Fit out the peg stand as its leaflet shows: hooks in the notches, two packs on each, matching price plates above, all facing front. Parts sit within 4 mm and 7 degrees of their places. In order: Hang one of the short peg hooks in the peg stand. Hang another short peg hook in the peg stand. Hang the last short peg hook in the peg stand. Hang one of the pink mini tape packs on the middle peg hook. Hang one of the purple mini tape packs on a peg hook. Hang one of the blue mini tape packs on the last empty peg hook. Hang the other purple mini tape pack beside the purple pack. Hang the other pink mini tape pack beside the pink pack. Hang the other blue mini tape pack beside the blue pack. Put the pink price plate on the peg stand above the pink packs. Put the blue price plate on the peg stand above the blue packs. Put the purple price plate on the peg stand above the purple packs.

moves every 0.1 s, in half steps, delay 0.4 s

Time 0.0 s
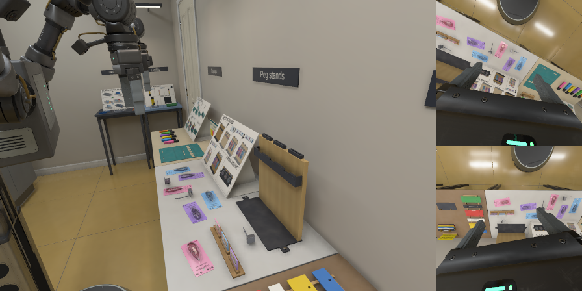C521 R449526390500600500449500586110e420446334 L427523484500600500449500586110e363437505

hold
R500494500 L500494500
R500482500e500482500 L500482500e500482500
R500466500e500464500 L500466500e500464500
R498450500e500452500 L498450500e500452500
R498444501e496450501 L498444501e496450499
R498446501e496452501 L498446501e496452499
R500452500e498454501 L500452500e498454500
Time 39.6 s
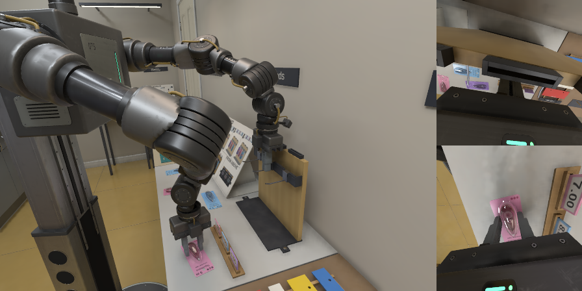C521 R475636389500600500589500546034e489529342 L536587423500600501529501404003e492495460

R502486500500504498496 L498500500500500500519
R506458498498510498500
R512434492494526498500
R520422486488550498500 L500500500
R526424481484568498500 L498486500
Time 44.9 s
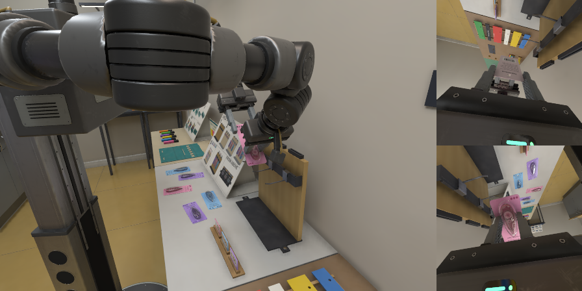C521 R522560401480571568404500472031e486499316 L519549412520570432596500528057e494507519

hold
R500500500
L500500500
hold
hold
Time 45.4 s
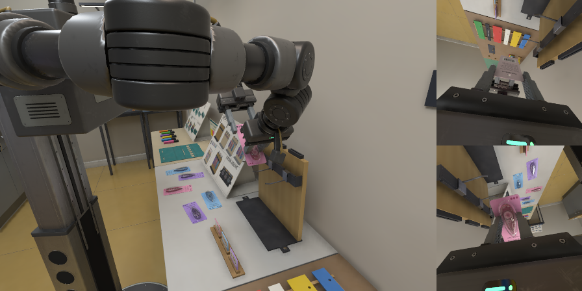C521 R522560401479571568404500471031e486499316 L519549412521570432596500529056e494507519

hold
hold
hold
hold
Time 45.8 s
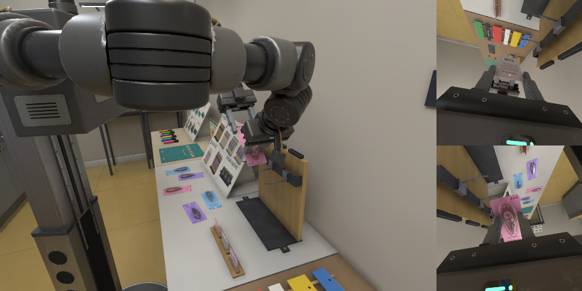C521 R522560401479571568404500471042e486499316 L519549412520570432596500529056e494507519

R500490488
R503470468
R485464444494500498500 L496500506502506500500
R452472423486498494500 L490502518508518500500
R416506426474494491500 L485512528514532502500
R397544448464492487500 L483526532522548502500
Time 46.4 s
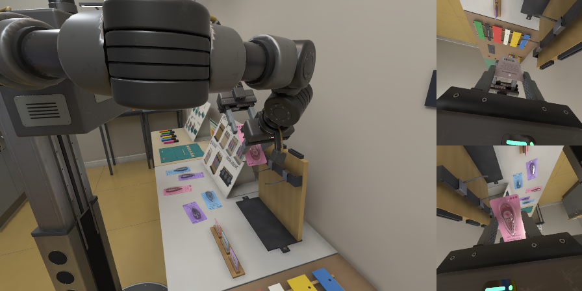C521 R522559400479571568404500471050e486499316 L519549412520570432596500529057e494507519

R394580478454490485500 L483540530528558503500
R406602502450488483500 L489548526530564499500
R424610518450488483500 L496550518530566497500e520450420
R433618529450488481500e566532603 L500550510530566493500e520450404
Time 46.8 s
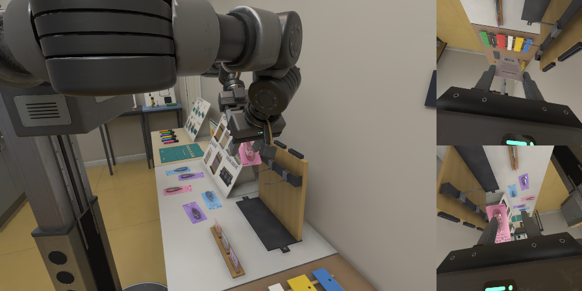C521 R511556386482579558405500469050e479494305 L517551416510575434599499514057e494505520

R443614535454490481500e573524634 L504546502528566489500e514450392
R445612541458490481500e573518660 L504544498526566485500
R453596537468494483500e553526645 L506542496526566481500
R463572527480496490500e528534601 L508542494522566478500
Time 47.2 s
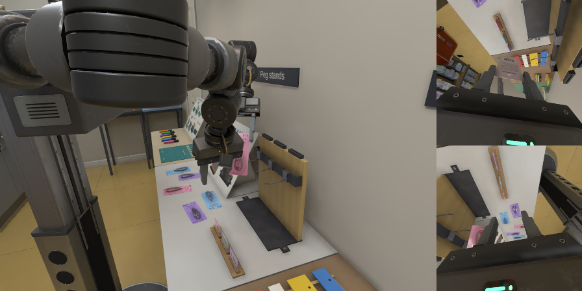C521 R493576387489595528407500462050e481497309 L515560420485586452595500469057e497497510

R476546515e509532550 L512546492521568476500
L516550488519566474500
R496506500 L518550490515556476500
L518548496508542480500
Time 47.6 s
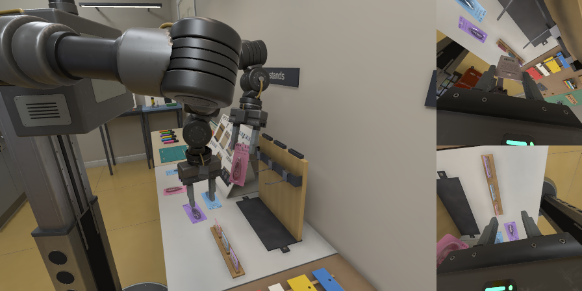C521 R484597394499600502410500457050e495503336 L516569420478595477572500431057e498488488

L514544502504526488500
L510536504500512494500
L506528504
L504526502
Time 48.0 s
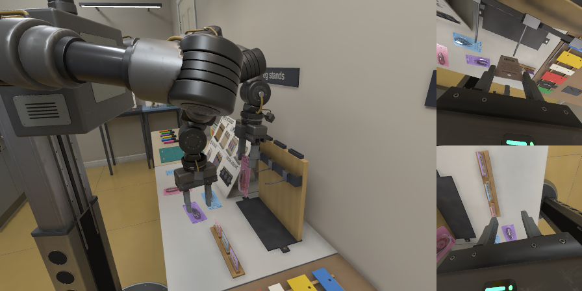C521 R481602395500600500410500457050e496507343 L519579418488599496537500407057e495487470

L502518500
L500510498
L500502500
hold
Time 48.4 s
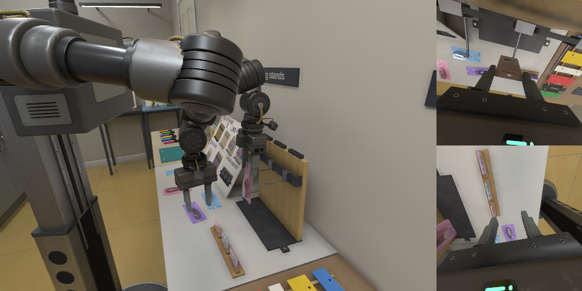C521 R481602396500600500410500457050e496507343 L521586419492600497529500404057e494491467

hold
hold
hold
L504502502
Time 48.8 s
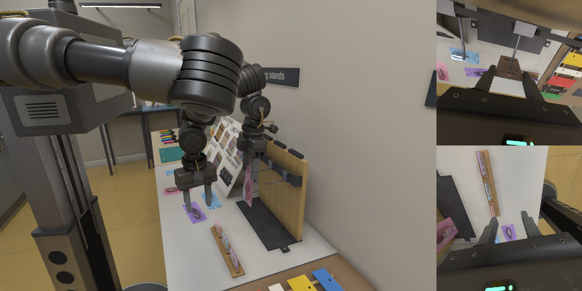C521 R481602396500600500410500457050e496507343 L522588418492600497529500404057e494493466

L510504504
L512504506
R500500500 L512502504
L516502504502500496500
L518504506502500494500
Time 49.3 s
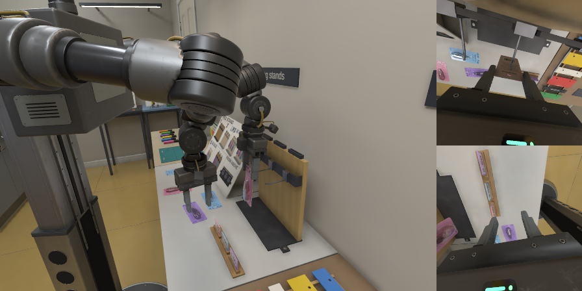C521 R481602396500600500410500457050e496507343 L522588419492600497529500404057e494493466

L522504506504500490500
L528504511504500488500
L534504511504500488500
L536502513502500488500
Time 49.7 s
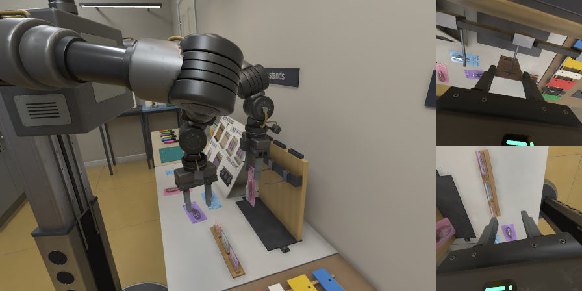C521 R481602396500600500410500457050e496507343 L525589420492600497529500404057e493494465

L534500509502500488500
L528500509502500490505
L516500504502500494500
L506500502
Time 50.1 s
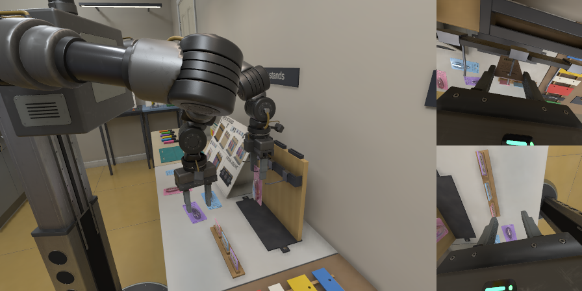C521 R481602396500600500410500457050e496507343 L530590421499600500529500404057e493494464

hold
L500500500500500500505
hold
hold
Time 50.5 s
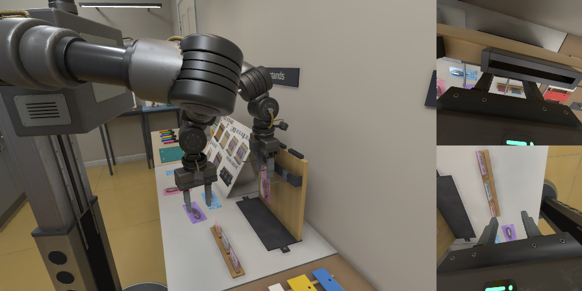C521 R481602396500600500410500457050e496507343 L536590423506600501529500404057e493495463

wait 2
R496506522 L498500500500500500510
R491514546
R484522578
R482524598 L500496504
R476526612 L494474500
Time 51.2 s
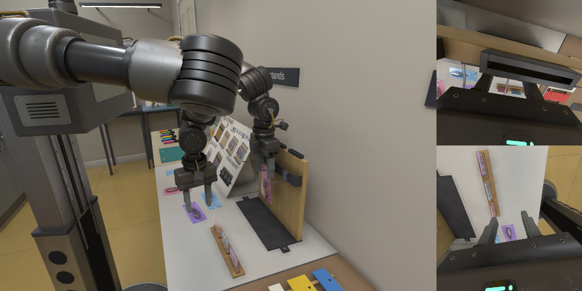C521 R481602396500600500410500457050e496507343 L536590423506600502529500404058e493495463

R474530611 L486452496500496502500
R472540601e484534610 L478442490496478510500
R476548590 L472444485490458522504
R485548560 L470452485485442528500
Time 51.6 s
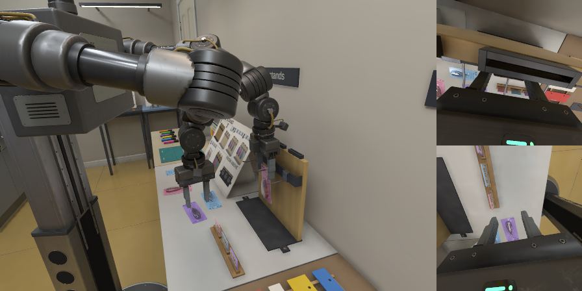C521 R479606409500600500410500457050e497512357 L536590423506600502529500404068e493495463

R493542532 L474460487481436530500
R500526510 L480466492477436530500
L484464496473434527500e522506588
R500502500 L488464500469434523500e522512616
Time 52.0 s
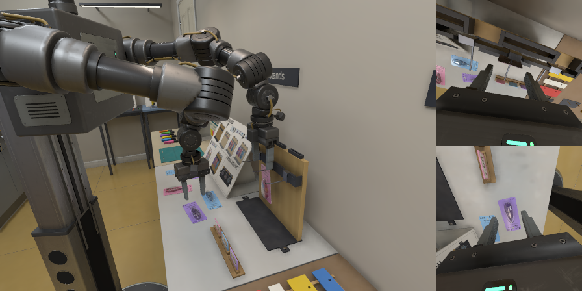C521 R474613430500600500410500457050e495519379 L532580421499600499542499409068e493489465

L492462504468434519500
L496462508466436515500
L500462508466436511500
L502462508466436507500
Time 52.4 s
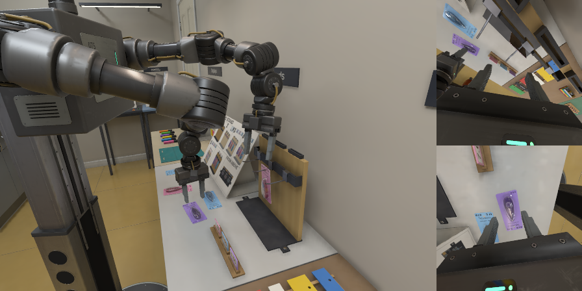C521 R473619434500600500410500457050e492523383 L528572419484597481577500436072e496489476

L504460510464434503500
L504458512464438499500
L504458516468446497500
L500460518478462498500
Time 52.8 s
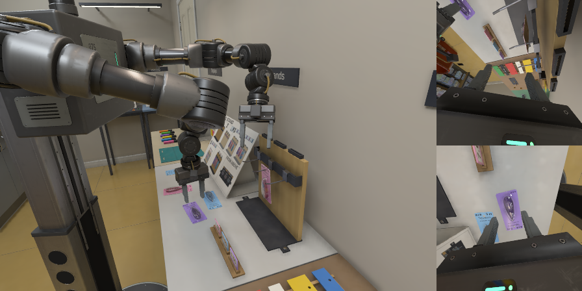C521 R473619434500600500410500457050e493523383 L527565420489588454597499477072e498496502

L496466514488478498500
L496480506
hold
hold
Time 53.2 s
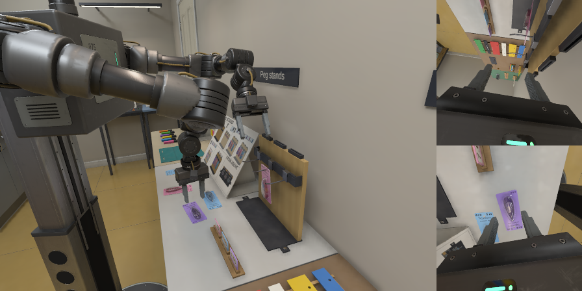C521 R473619434500600500410500457050e493523383 L528556423513575435598499519072e492508524

hold
hold
R498526500
R498552500
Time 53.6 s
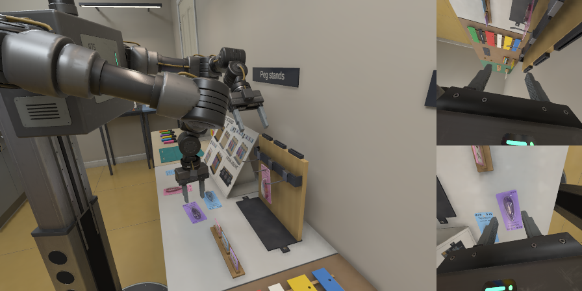C521 R473619434500600500410500457050e493523383 L527552425521571433596500529072e490509529

R498570500
R502568500500500498496
R500556500
R500536500
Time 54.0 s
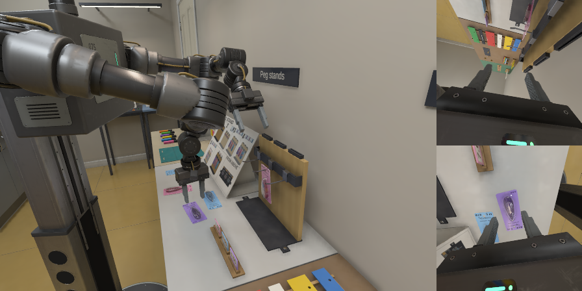C521 R473620434500600500410500457050e492524383 L527552425520571432596500529072e490509529

R500518500500500500496
R500506500
R500500500500500500496
hold
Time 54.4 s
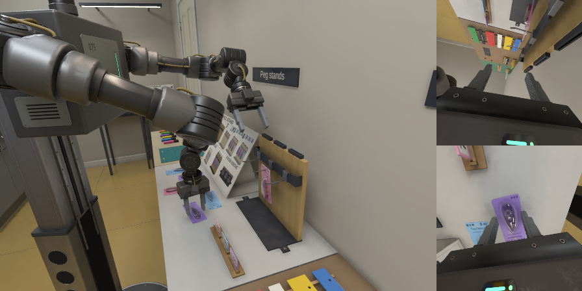C521 R473634434500600500410500457046e488533384 L527552425520571433596500529072e490509529

R500500500500500500496
hold
R498500500500500500496
hold
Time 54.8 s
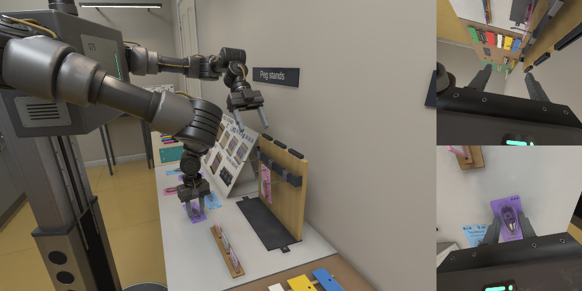C521 R473636434500600500410500457038e487535384 L527552425520571433596500529072e490509529

R500500500500500500496
R502486496e506484496 L492490498
R502460490502500500496e516468484 L478474494e500494500
R507432474508502502500e531452451 L462452489e502482500
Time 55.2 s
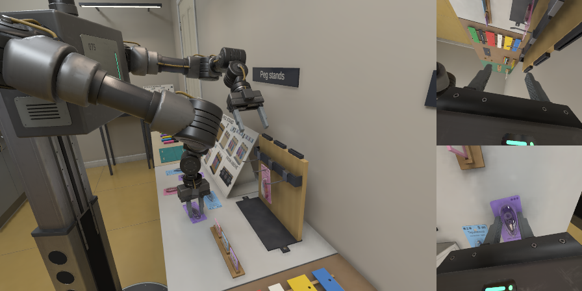C521 R473636434500600500410500457033e487535384 L527552425520571432596500529072e490509529

R513410454514504508500 L446438489e504470504
R521398438522506512505 L452444483500500500500e506468498
R528396431526506513500 L471480471e508488484
R536398427530506513500 L489504470e508504478
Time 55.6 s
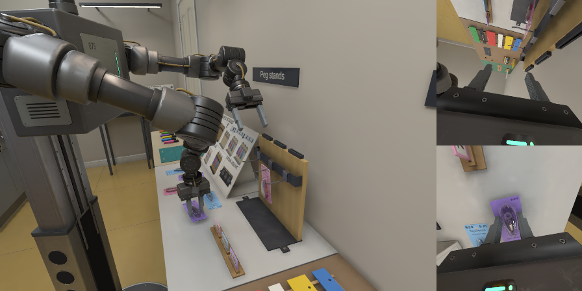C521 R473633433500600500410500457032e489532383 L526550425520571432596500529072e490508529

R546400427532506515500 L498508482e504506488
R559404433532506515500 L500502494e502500494
R571412444532506515500
R587420456534506515500
